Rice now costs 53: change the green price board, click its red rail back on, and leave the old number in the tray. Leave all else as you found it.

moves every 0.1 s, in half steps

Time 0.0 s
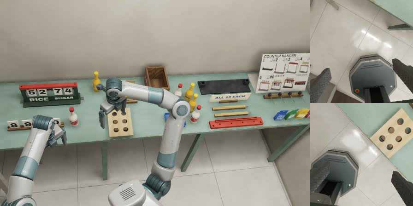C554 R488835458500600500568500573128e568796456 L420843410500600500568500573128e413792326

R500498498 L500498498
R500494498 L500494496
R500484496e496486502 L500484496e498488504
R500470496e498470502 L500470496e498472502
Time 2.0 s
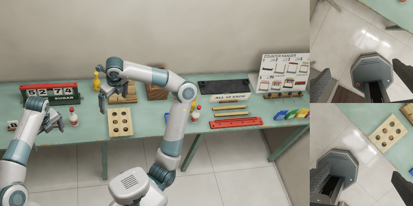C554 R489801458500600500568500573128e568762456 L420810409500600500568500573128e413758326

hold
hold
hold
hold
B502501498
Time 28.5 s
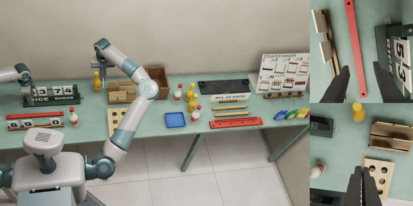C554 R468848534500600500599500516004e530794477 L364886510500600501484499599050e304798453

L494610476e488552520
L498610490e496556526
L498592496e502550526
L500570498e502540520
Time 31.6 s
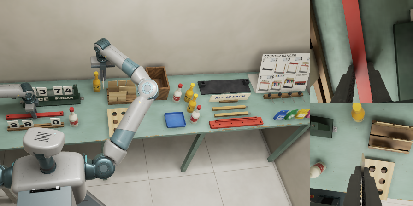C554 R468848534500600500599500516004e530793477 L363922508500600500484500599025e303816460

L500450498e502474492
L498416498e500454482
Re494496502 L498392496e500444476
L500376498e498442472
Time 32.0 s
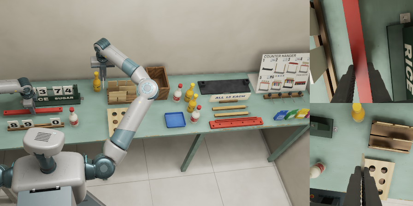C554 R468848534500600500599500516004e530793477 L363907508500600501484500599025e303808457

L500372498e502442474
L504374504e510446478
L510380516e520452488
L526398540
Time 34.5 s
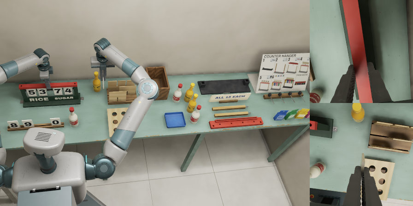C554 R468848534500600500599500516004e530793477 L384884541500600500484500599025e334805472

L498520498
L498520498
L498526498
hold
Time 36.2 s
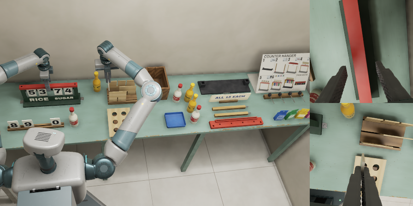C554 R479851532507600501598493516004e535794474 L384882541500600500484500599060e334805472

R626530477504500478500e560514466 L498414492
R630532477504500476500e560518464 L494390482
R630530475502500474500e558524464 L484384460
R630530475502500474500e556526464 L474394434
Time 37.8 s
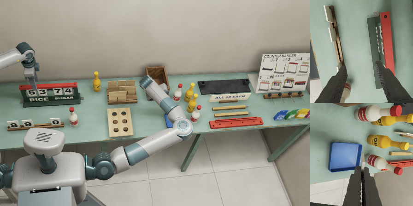C554 R574875518562578510577438513004e577821440 L375851516500600500484500599060e318784452

R606562481504500478500e530576462 L498498498
R588578483502500482500e524572468
R558580486502500488500e514556482
R530568492502500492500e508536490
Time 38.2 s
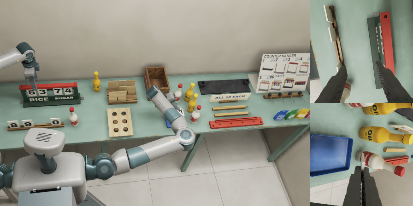C554 R589888515569571511570430512004e582833433 L375851516499600500484500599060e318784452

R508542496
hold
hold
hold
R502516500
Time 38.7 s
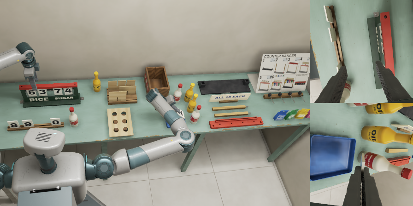C554 R590892515570571511570429512004e582836433 L375851516500600500484500599060e318784452

R502538502500498500500
R502564502
R502576502
R500572500500498502500
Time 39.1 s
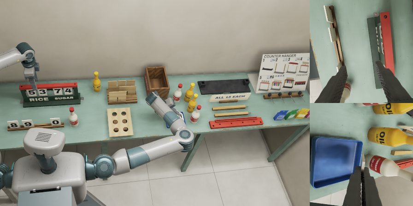C554 R590902516570570512569429512004e582837434 L375851516499600500484500599060e318784452

R500554500e498516510
R498528498e498516508
R498510498502500500526
hold
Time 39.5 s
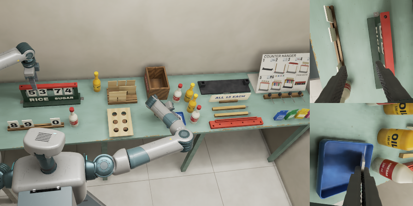C554 R590910516569571512570430512013e582840435 L375850516499600500484500599060e318784452

hold
hold
R496498496
R490504496
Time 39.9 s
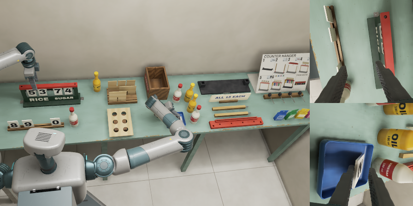C554 R590910516569571512570429512030e582840435 L375851516500600500484500599060e318784452

R482514494
R476520494
R474520494
R480514496
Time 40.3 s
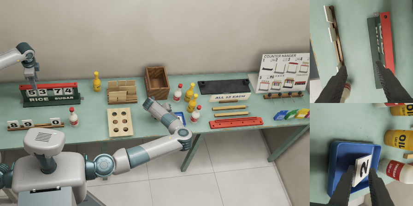C554 R586914515570571512570429512030e581840437 L375851516500600500484500599060e318784452

hold
hold
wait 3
R500496498
hold
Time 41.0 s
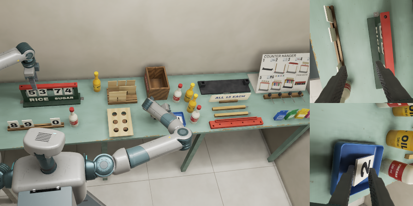C554 R586915515569571512570429512030e581840437 L375851516499600500484500599060e318784452

R500494498
hold
hold
hold
R484486496
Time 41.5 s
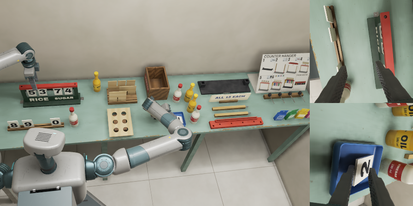C554 R586914515569571512570429512030e581840437 L375851516499600500484500599060e318784452

R470472494
R454442492
R450416490
R464392492
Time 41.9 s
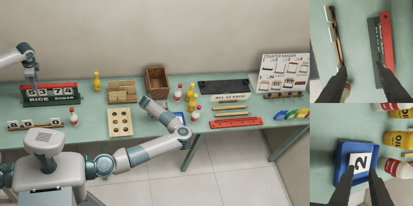C554 R579906514569571513570429512030e580838438 L375851516499600500484500599060e318784452

R482376494
R496370496e500468494
R500370496
R500388498
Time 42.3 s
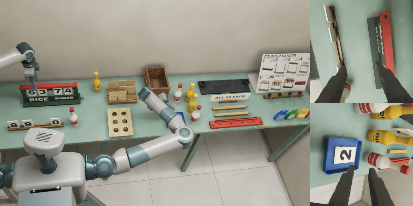C554 R577884514569571513570430512030e581834436 L375851516499600500484500599060e318784452

R498412498
R498450498
R498476498
hold
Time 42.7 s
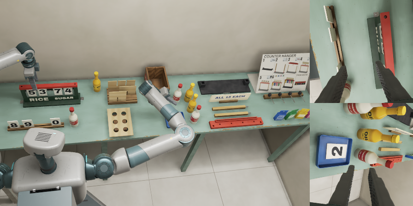C554 R577873514569571513570430512030e580831437 L375851516500600500484500599060e318784453

hold
hold
hold
hold
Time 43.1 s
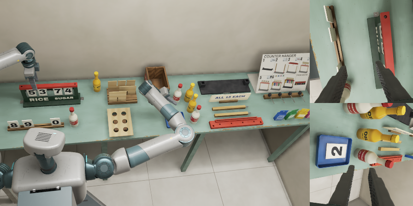C554 R577873514569571512570429512030e580831437 L375851516499600500484500599060e318784453

hold
hold
hold
hold
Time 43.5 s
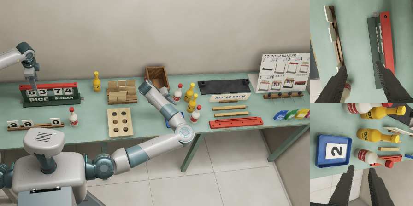C554 R577873514569571512570429512030e580831437 L375851516499600500484500599060e318784452

done
